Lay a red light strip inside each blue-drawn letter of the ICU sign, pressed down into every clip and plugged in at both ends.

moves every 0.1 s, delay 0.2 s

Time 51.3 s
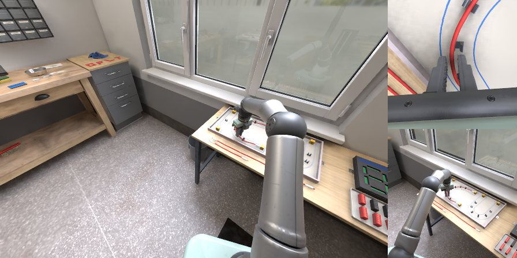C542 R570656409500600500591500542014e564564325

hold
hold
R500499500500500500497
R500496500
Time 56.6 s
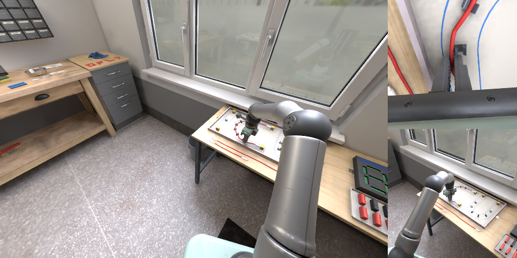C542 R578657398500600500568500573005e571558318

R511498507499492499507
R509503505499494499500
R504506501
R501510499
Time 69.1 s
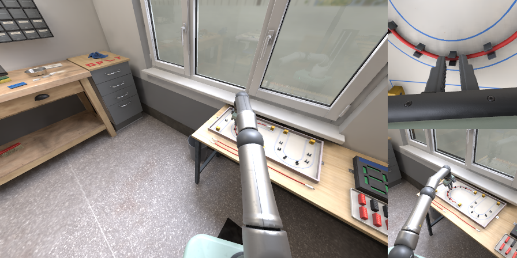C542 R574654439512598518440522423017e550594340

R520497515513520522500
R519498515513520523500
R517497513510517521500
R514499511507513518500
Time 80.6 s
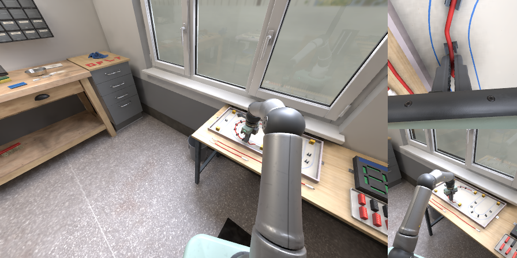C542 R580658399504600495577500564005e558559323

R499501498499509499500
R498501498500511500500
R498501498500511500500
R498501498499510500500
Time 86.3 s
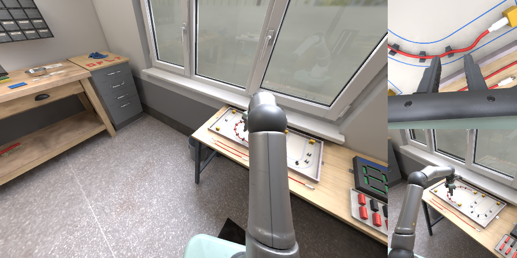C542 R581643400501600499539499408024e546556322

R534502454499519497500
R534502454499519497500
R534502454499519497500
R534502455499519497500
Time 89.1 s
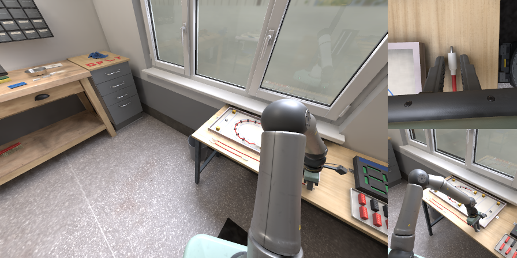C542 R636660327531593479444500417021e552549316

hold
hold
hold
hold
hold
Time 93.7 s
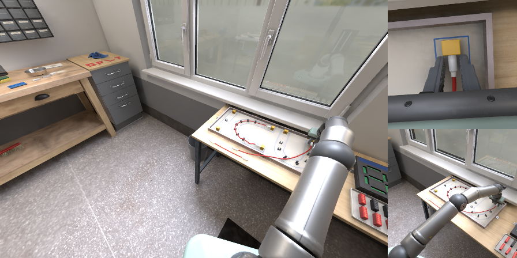C542 R678656392523593530579500439020e601583314

R498487497
R493476492499501501524
R484473486496505505500
R475478481493511510500
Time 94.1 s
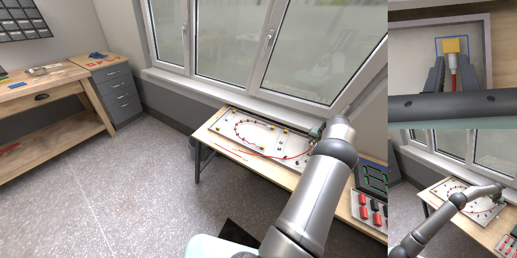C542 R677652391523592530579500439035e600580313

R464488475488516514500
R457499469485519517500
R462504473486517514500
R472504479489513510500
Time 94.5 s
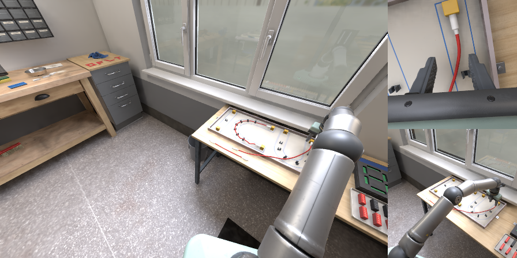C542 R665645382511598514566503425044e595570312

R484503489493508506500
hold
hold
hold
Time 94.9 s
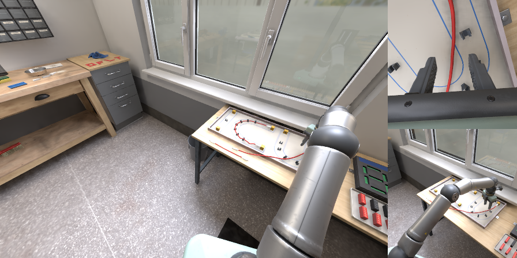C542 R655646375500600500552500415044e591568313

R495512498500508500471e494499504
R491523496500515500500e490498506
R493522497500511500500
R499517498
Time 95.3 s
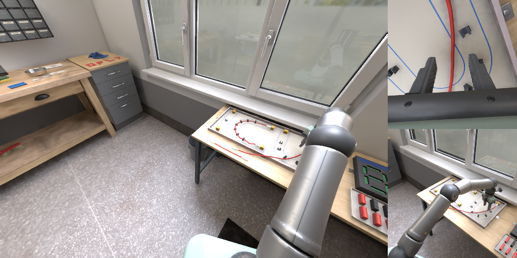C542 R653650374500600500545500411030e590568314

R500516500
R500515500
R500509500
R500503500500500500491
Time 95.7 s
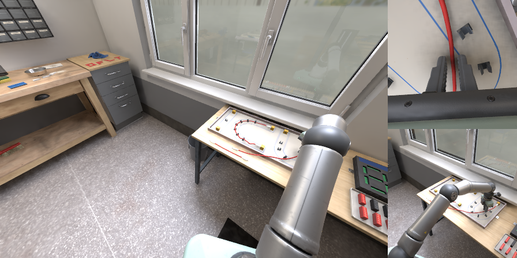C542 R652658373500600500539500408015e589569316

hold
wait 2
R500498500
R500487500
R501477499500498500500
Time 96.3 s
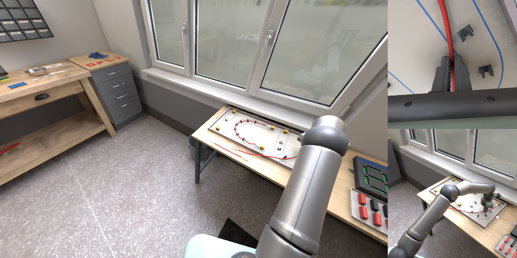C542 R652659373500600500539500408006e589570316

R504483495500489500500
R508495492500479500500
R510500490499475501500
R510501489499475501500
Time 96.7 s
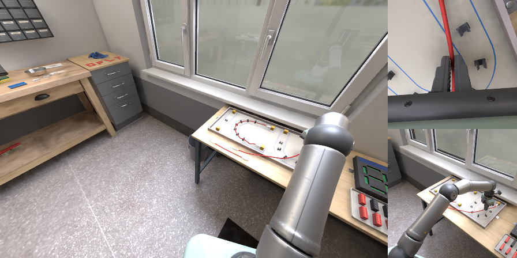C542 R653653372500600500546500411006e589567314

R510501490500476500500
R509500491500479500500
R504505495500487500500
R501509498
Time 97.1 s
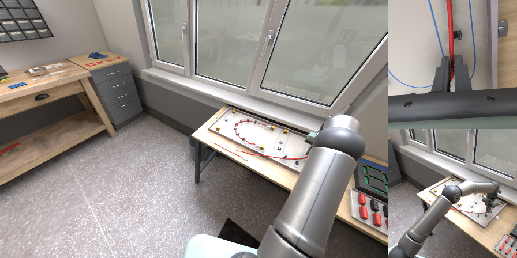C542 R657653368499600499576500434006e593567311

R499507499
hold
hold
hold
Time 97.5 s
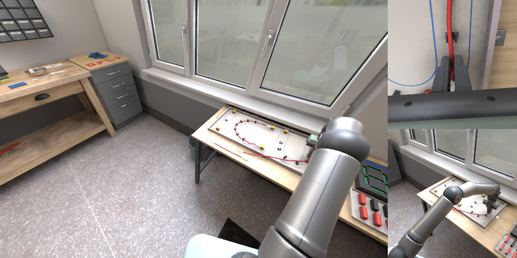C542 R658655366499600499583500444006e595568310

R501500500500498500500
R501501500500496500500
R500507500500497500500
R500511500
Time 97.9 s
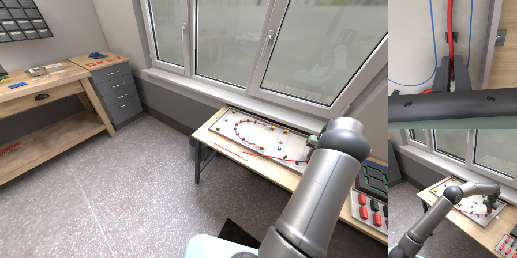C542 R658655366499600499584500445006e595567310

R500508500
R500503500500500500510
hold
hold
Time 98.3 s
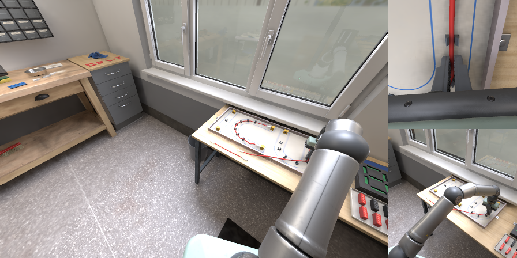C542 R658659366499600499585500447006e595569310

hold
hold
hold
R500498500
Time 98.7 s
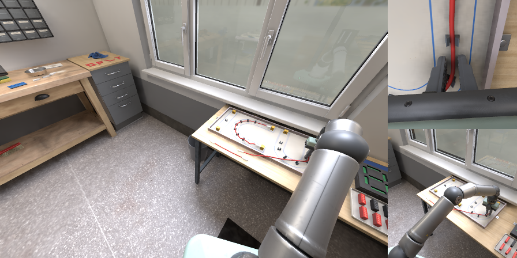C542 R658659366499600499585500447016e595569310

R500488500
R500477499500497500528
R496476498501483500500
R491482496500468500500
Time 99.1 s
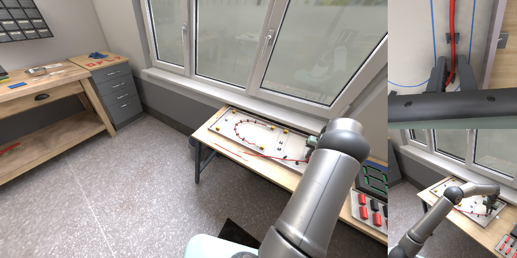C542 R658655366499600499585500447016e595568310

R489486495500457500500
R487489495500451501500
R487493495500449501500
R486496495501448500500
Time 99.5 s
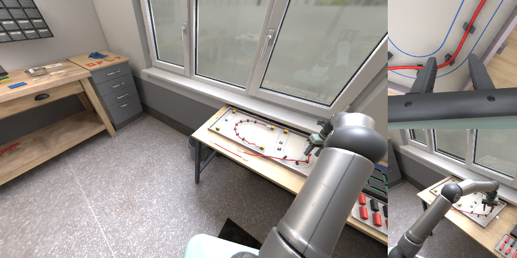C542 R654647364500600499600500498044e593561305

R487498494501448500500
R486499494500448500500
R486501495500447500500
R487501495500449500500
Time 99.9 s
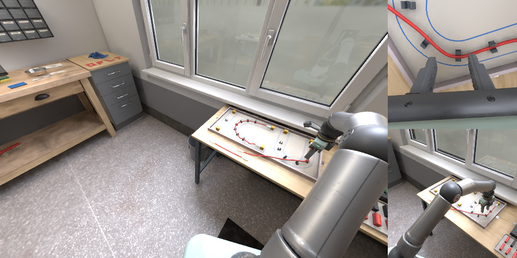C542 R648646362500600500571500570044e594554299

R489501496500458500500
R491501497500469500500
R496500498500483500500
hold
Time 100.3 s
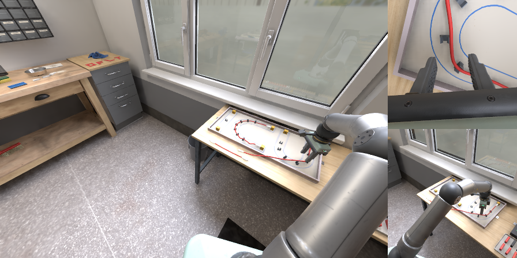C542 R643646360500600500509500600044e595551293

hold
R491506502500504501471
R481512504501508501500
R478514505500510500500
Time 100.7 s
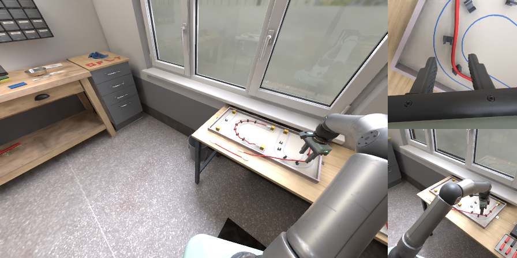C542 R642646360500600500501500600041e595550292

R481512505500509500500
R489512503500505500500
R496512500
R499513500
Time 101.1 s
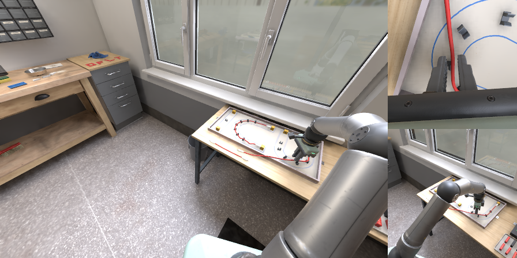C542 R633652362500600500514500599015e592549294

R500511500
R500506500
R500502500500500500492
hold
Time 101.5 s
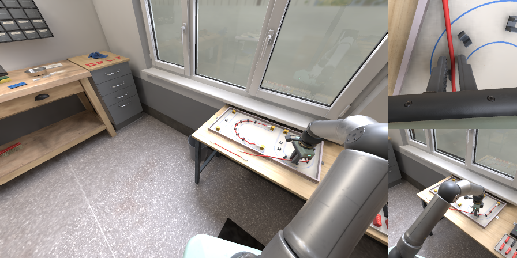C542 R633657362500600500514500599015e593551296

hold
hold
R500498500
R500494500500500500497
R501490500500502500500
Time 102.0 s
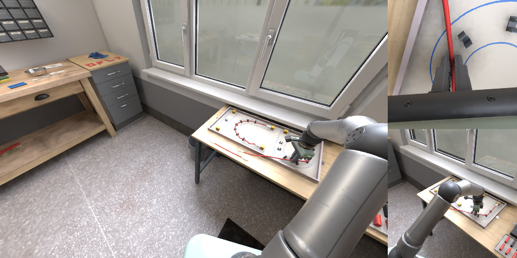C542 R633657362500600500514500599006e593551296

R501492498501511501500
R502497496501519501507
R502501496500522501500
R501502497500520502500
